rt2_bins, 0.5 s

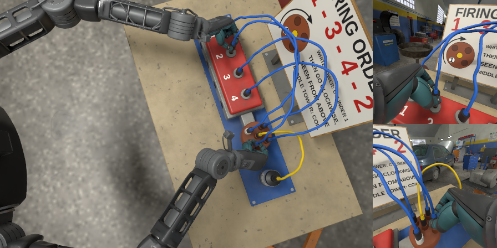R 786 -215 995, 45 40 -80, 69 -72 3, 4, tips 15 33 124, 16 59 125, 6 45 63, -10 43 56. L 826 126 1002, 38 -51 -78, -82 -57 -2, 7, tips 15 -31 124, 16 -61 125, 7 -45 63, -10 -43 55. Base. Camera 541 -216 1956, 5 14 -99, 95 -32 0

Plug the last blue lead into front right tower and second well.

0 128 129 121 128 128 128 255 128 128 128 128 128 128 128 128 128 128 128 128 128 127 121 128 128 128 255 128 128 128 128 128 128 128 128 128 128 128 128 128 128 128
